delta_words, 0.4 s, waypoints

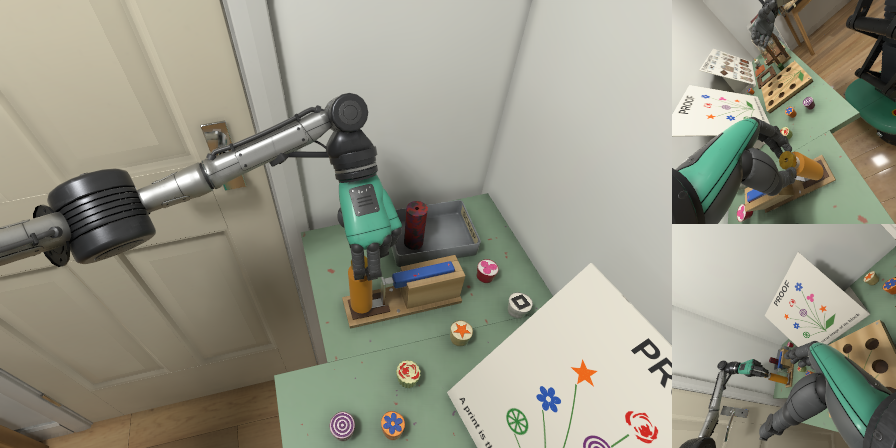R -25 450 -41, -31 -10 94, 91 26 33, 96, tips 15 -12 123, 21 106 124, 4 106 125, -13 107 122, -28 104 102. L -3 540 384, -1 100 1, -25 -1 97, 21, tips 16 -29 124, 24 -66 125, 6 -64 125, -10 -43 55, -22 -42 51. Base. Camera 691, -6 76 65, 100 7 0

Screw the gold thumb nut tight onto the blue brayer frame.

R left 1 tipaway 0 L left 1 up 1 away 1 cw 1 close 14t499494498i500503499m500503499r500500500l500500500 B500500500
